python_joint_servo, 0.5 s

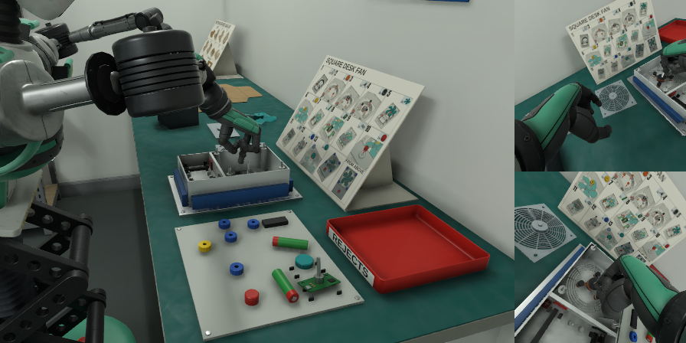R joints 121 32 -108 114 63 -69 84, 525 -22 68, -1 0 -100, 100 10 -1, 0, tips 21 44 80, 18 48 125, 6 43 74, -10 40 67, -22 39 60. L joints 137 89 -107 129 91 -63 43, 465 243 170, -3 -30 -95, -100 10 0, 28, tips 15 -17 124, 15 -76 125, 7 -44 74, -10 -40 66, -21 -39 60. Torso joints 163. Base. Camera 288 -856 433, 29 86 -42, 95 -31 2
right.servo_j([2.104, 0.566, -1.885, 1.986, 1.096, -1.201, 1.464])
right.gripper.move(0.000)
right.move_thumb(0.021, 0.044, 0.080)
right.move_index(0.018, 0.048, 0.125)
right.move_middle(0.006, 0.043, 0.074)
right.move_ring(-0.010, 0.040, 0.067)
right.move_little(-0.022, 0.039, 0.060)
left.servo_j([2.387, 1.556, -1.871, 2.251, 1.586, -1.101, 0.742])
left.gripper.move(0.028)
left.move_thumb(0.015, -0.017, 0.124)
left.move_index(0.015, -0.076, 0.125)
left.move_middle(0.007, -0.044, 0.074)
left.move_ring(-0.010, -0.040, 0.066)
left.move_little(-0.021, -0.039, 0.060)
torso.move(0.163)
base.move(0.000, 0.000, 0.000)

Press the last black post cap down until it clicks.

right.servo_j([2.065, 0.520, -1.913, 1.949, 1.060, -1.104, 1.403])
right.move_index(0.017, 0.048, 0.125)
right.move_little(-0.022, 0.039, 0.059)
left.servo_j([2.384, 1.556, -1.874, 2.250, 1.584, -1.097, 0.742])
left.move_middle(0.007, -0.044, 0.073)
